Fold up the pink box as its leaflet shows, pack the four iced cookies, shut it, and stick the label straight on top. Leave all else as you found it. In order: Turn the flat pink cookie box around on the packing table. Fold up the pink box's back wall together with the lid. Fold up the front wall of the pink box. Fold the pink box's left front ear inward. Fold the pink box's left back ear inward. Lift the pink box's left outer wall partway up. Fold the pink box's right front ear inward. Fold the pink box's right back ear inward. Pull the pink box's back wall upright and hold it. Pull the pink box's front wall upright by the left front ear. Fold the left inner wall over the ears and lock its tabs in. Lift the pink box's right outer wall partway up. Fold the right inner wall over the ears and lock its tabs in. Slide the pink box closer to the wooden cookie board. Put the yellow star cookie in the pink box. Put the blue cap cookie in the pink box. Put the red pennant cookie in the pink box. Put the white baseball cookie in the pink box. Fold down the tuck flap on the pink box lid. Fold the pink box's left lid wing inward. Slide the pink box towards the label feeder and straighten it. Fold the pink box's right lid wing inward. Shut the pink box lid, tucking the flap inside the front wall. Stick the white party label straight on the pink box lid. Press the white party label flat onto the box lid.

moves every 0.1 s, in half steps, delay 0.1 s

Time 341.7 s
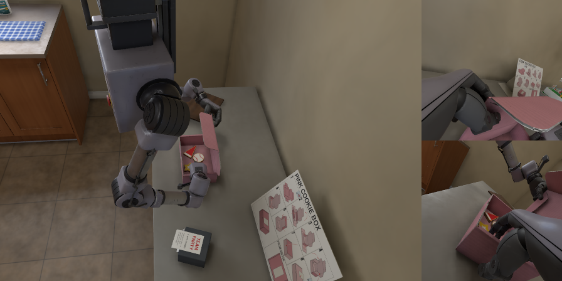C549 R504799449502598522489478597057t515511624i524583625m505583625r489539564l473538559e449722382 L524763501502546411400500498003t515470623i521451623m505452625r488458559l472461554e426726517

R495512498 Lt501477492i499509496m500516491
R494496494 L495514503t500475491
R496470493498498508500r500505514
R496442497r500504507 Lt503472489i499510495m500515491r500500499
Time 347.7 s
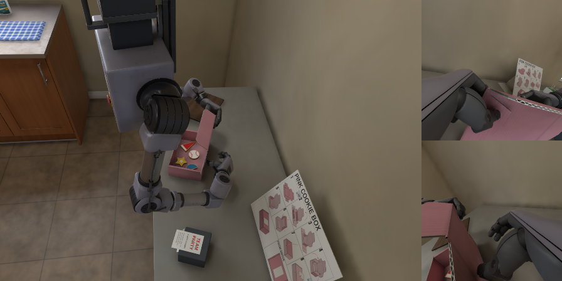C549 R527774459451554569582500558053t515511625i523579625m505579625r489540566l473538559e463726379 L524763501502546411400501498001t516466623i521449624m505450627r488457556l472460551e427726517

R499486503504516503500t500504500i500495500m500495500
R499484503504514503500t500504500i500495500m500496500
R496486502503514501500t500504500i500496500m500496500
R499484503503516501500t500505500i500496500m500496500
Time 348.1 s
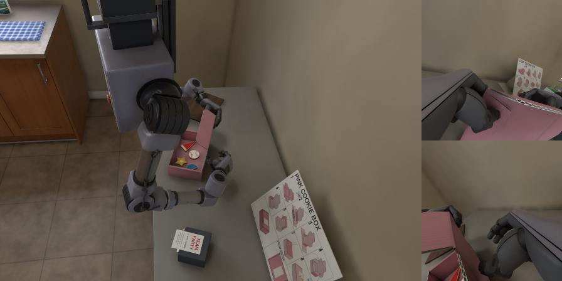C549 R527770460459551575588500548042t515516625i523573625m505574625r489540566l473538559e457725379 L524763501502546411400501498001t516466623i521449624m505450627r488457556l472460551e427726517

R499486503503514501500t500505500i500496500m500496500
R499484503504514503500t500505500i500496500m500496500
R499484503504514503500t500505500i500496500m500496500
R499486503503514501500t500505500i500496500m500496500
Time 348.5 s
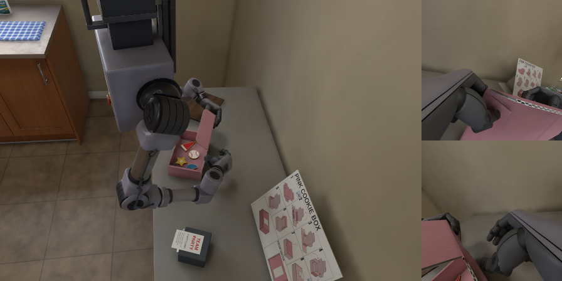C549 R528767461467549580592500538032t515522625i522568625m505569625r489540566l473538559e452723380 L524763501502546411400501498001t516466623i521449624m505450627r488457556l472460551e427726517

R499484503503516501500t499505500i500496500m500496500
R498486501504514503500t499505500i500496500m500496500
R498492501503508501500t500505500i500496500m500496500
Rt500505500i500495500m500496500
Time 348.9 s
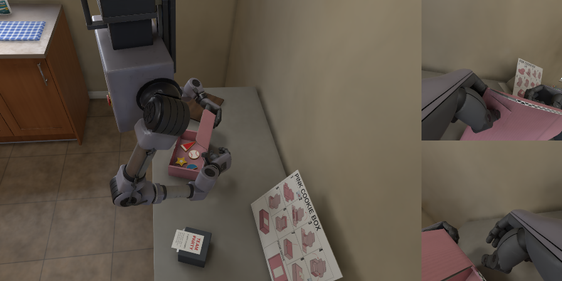C549 R528763462475547585596500528021t515528625i522563625m505564625r489540566l473538559e447721382 L524763501502546411400501498001t516466623i521449624m505450627r488457556l472460551e427726517

Rt500505500i500495500m500496500
Rt500505500i500495500m500495500 Lt503465482i498521489m500525482
Rt500505500i500495500m500495500
Rt500506500i500495500m500495500
